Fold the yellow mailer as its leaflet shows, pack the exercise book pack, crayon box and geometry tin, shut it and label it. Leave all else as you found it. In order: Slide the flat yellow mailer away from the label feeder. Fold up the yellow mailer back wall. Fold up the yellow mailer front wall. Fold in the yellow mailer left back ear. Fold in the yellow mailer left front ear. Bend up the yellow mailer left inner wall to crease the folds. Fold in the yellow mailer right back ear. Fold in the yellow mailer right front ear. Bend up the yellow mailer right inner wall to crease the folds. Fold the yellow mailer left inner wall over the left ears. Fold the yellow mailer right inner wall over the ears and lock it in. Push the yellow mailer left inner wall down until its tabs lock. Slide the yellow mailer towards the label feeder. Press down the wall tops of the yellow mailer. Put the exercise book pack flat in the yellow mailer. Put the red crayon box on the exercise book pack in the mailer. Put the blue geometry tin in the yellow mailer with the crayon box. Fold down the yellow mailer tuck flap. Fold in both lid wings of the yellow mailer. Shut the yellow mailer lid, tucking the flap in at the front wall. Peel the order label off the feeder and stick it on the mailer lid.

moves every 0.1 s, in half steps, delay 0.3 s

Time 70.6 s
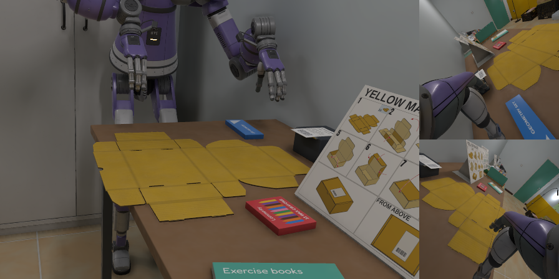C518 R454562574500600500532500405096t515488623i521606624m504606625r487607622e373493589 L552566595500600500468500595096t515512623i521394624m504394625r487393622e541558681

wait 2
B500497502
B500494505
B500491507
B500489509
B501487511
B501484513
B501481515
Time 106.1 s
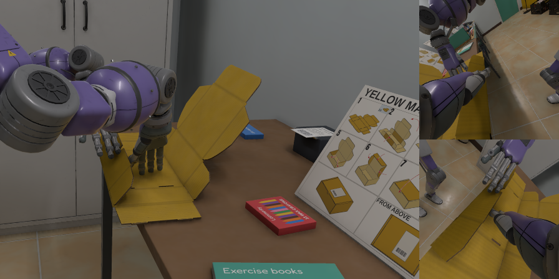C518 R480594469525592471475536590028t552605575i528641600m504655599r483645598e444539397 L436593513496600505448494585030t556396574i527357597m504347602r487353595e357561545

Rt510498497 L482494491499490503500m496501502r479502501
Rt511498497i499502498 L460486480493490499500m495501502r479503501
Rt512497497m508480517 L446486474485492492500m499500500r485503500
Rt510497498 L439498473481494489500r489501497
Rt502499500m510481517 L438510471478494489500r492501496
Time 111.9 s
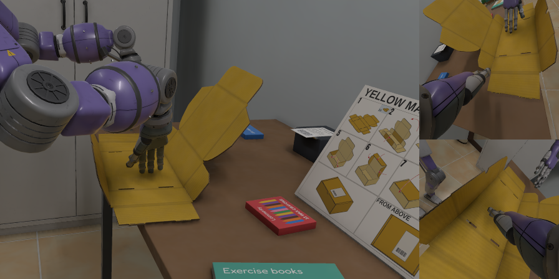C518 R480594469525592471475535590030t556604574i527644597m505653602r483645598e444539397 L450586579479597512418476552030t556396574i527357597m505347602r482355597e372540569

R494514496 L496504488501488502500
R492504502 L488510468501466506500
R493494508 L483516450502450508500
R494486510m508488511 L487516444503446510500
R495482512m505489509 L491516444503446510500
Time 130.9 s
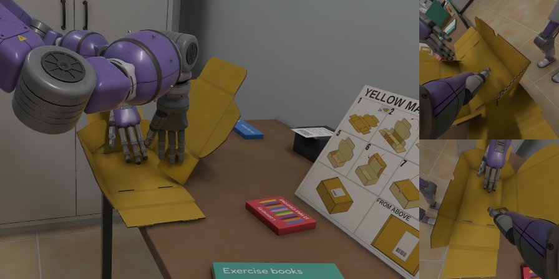C518 R483578461498587450504550587029t555604574i528643596m504652603r483644598e450532400 L451594530499593537458466584029t556396574i526358599m504347602r482358601e380536569

R489412465m500499501
R495408446m500500501
R509436421503500501500
R519474410504500503500
R515498441
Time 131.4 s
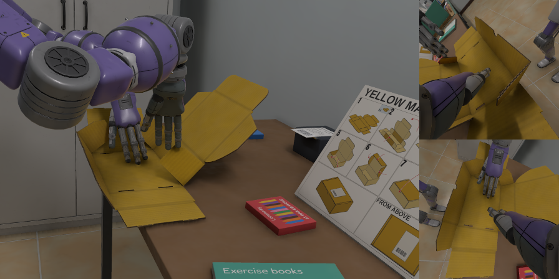C518 R480568460499587450504550587029t555604574i526643596m505653603r482645597e451531401 L451594530499593537458466584029t556396574i527358599m504347602r482358601e380536569

R507502478
hold
R501500502
hold
R500502491502500499500 Lm504522519
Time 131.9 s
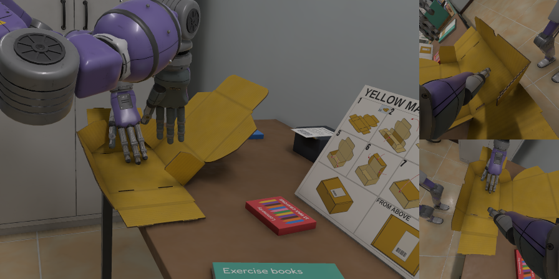C518 R483562446498588452503548588030t555604574i526643596m505654602r482645597e449526388 L451594530499593537458466584029t556396574i526358599m504347602r482358601e380536569

R496504453504500500500
R489506412506500499500 Lm504521519
R474510392507498501500 Lm503522519
R461516397507498501500
R447524406507498501500e424426395 Lm503520518
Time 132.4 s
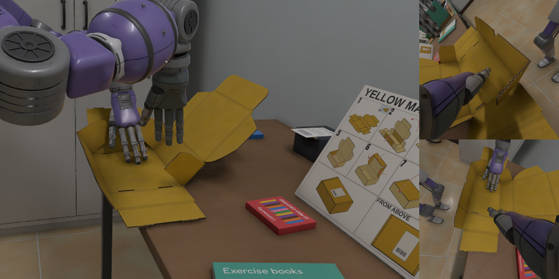C518 R482563440498589454503546589030t555604574i526643596m505654602r482645597e447525384 L451594530499593537458466584029t556396574i526358599m505347602r482358601e380536569

R437530416509500500500
R426538425510500502500 Lm503522518
R420546440510498502500 Lm503524519
R420558458512498501500
R420568476513498500500 Lm503520516
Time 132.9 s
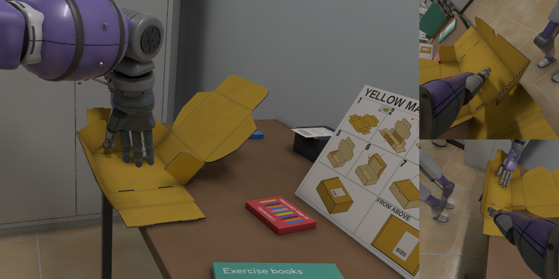C518 R468568415499592461503539592030t555604574i526643596m505654602r482645597e428509357 L451594530499593537458466584029t556396574i527358599m504347603r482358601e380535569

R430576504516498501500
R438582527519498502500
R458580553521498501500 Lm504520516
R482564565521496501500 Li500498498
R522520556511494499500 Li500498497
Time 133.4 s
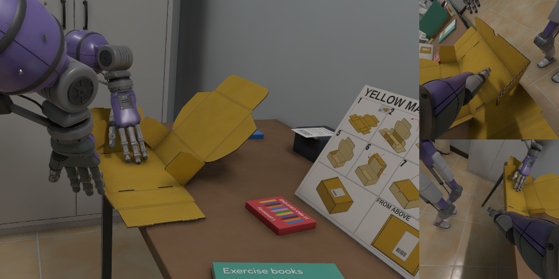C518 R450583409500595470501530595030t555604574i526643596m505654602r482645597e420486350 L451594530499593537458466584029t556396574i527358599m504347603r482358601e380535569

R556478539497494499500 Lm503520517
R574458532488492499500 Lm503521518
R576460535484488499500e532564536 Li501500500
R569464543479488499500 Li500500501
R560462552479490497500 Lm504520518
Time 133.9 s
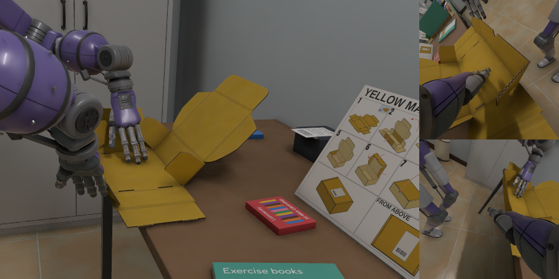C518 R451592422501598479496521598030t555604574i526643596m505654602r482645597e421505352 L451594530499593537458466584030t556396574i527356596m504347602r482358601e380535569

R546464560480492497500
R530470563485494497500
R516482571487494497500m499497502
R502490575487492497500
R484494569487492497500i500499501m499500499 Lm503520517
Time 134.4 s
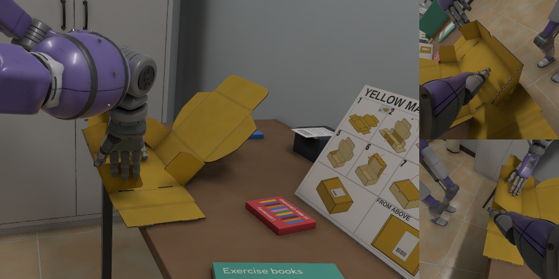C518 R467582434505593464487537592029t555604574i526643596m505653603r482645597e432522365 L451594530499593537458466584030t556396574i527356597m505347602r482358601e380535569

R468494561487492497500i500500501m500504496
R461500542489494497500
R466498526492494497500i501501499m500502498
R490474512i501502498
R516442501
